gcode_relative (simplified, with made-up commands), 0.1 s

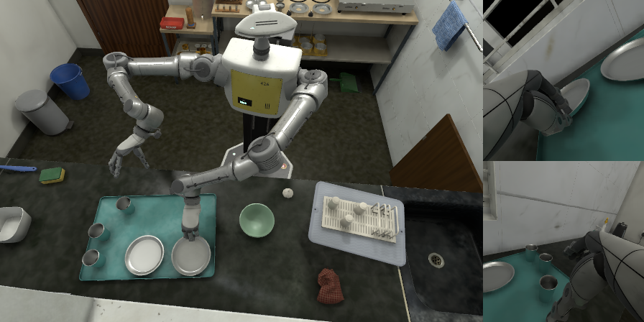R 579 -393 223, 49 10 -87, 67 -68 29, 104, tips 9 -10 133, 25 112 135, 6 113 135, -11 113 131. L 718 -113 49, 28 9 -96, -92 -28 -29, 0, tips 18 -44 133, 24 -59 135, 5 -58 135, -11 -43 66. Base. Camera 940 183 1137, -49 -15 -86, -28 96 -1

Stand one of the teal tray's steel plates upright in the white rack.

T2 G91 G1 X4.6 Y1.8 Z20.0 A-0.6 B2.7 C-0.1 S0.0
T2 M100 (ring) 0.0 0.0 -1.0
